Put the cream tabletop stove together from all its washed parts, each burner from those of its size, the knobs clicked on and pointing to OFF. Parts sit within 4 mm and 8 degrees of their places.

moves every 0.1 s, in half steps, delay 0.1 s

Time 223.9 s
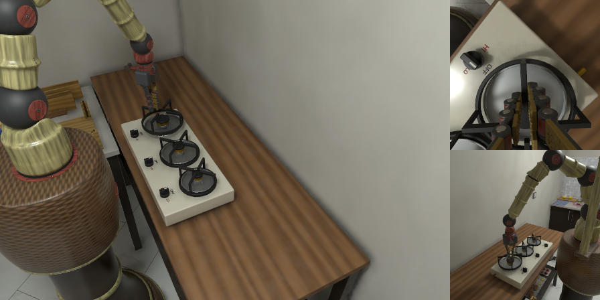C541 R426714561500600500531500595007e400559504

hold
hold
R499494493
R500494491
hold
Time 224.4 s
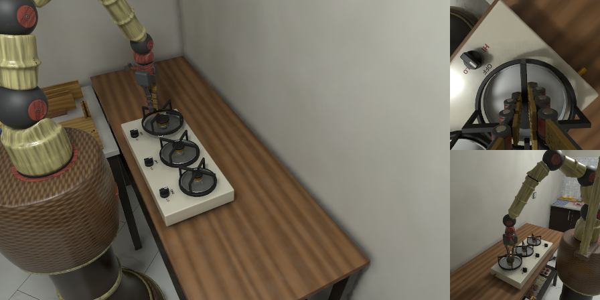C541 R427714560500600500531500595007e400559504

hold
hold
hold
R498498499
R496502498501500498500
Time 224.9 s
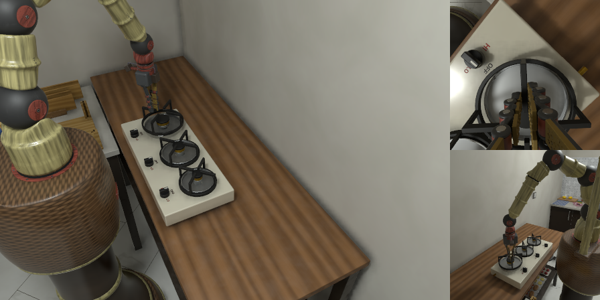C541 R427714560500600500531500595007e400559504

R496504498
R496504498
R499504497
R499504497
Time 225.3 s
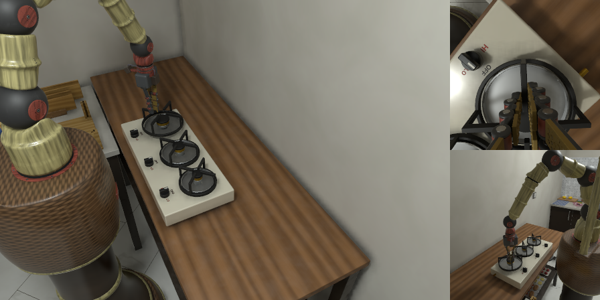C541 R426717560500600500531500595007e400561505

R499504497
R499504497
R499504497
R497504496
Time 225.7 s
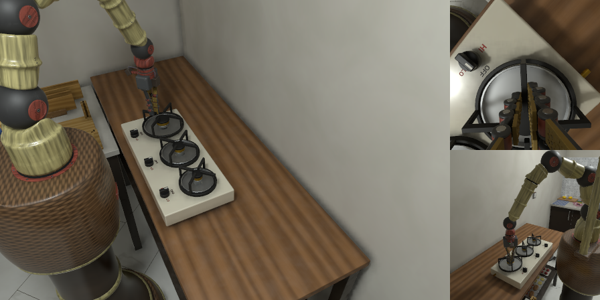C541 R427719560500600500531500595007e401562506

R497506496
R499506497
R499504497
R499508497
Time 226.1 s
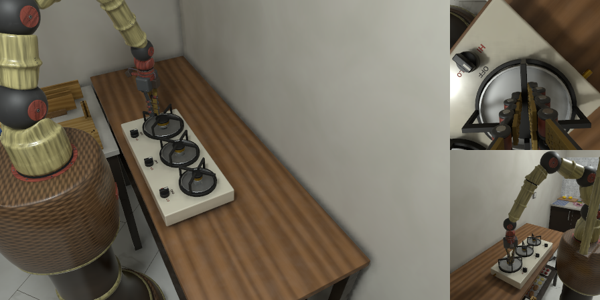C541 R426720560500600500531500595007e401563507

R499494497
hold
hold
hold
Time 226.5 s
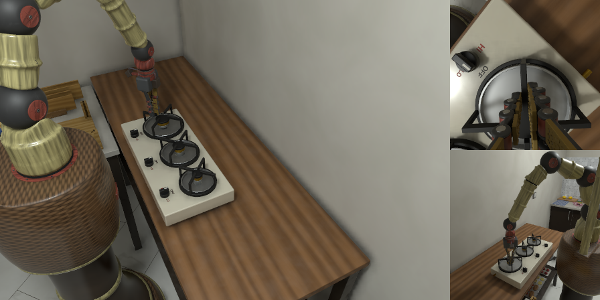C541 R427720560500600500531500595007e401563507

hold
hold
R497498496500500500513
hold
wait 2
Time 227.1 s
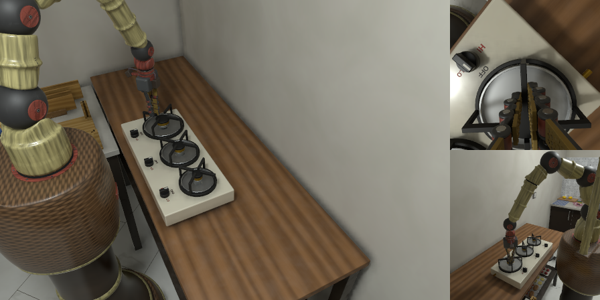C541 R427720560500600500531500595008e401563507

R499496497
hold
R499492497500500500540
R499480497500500500540
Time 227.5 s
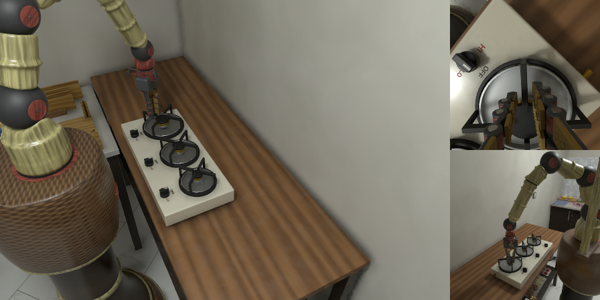C541 R427721560500600500531500595021e401563507

R497460496501500498540
R495434488501500498539
R487418477500500500500
R481416460
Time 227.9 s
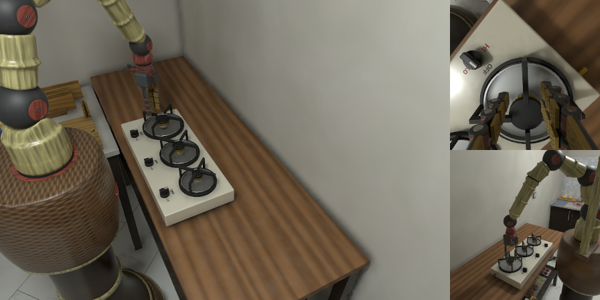C541 R426713560501600501531499595048e399558503

R472426442
R465444426
R460462417
R462478423
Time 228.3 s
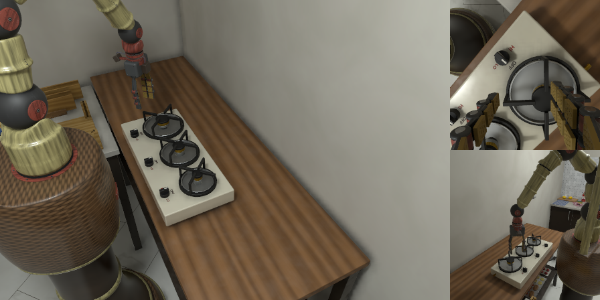C541 R421697548501600501531499595070e392546488

R469488436
R479494455
R486498472
R492498485
